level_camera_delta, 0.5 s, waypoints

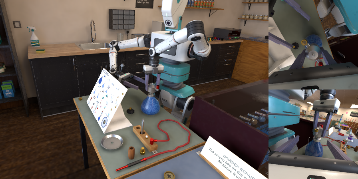R 71 515 1208, 85 16 -51, -51 -3 -86, 128. L 141 506 1133, 0 100 0, 97 0 23, 66. Base. Camera 687, 1 42 91, 100 -3 0

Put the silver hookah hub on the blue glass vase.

R489556477503504497500 L500499500500500500496 B500500500
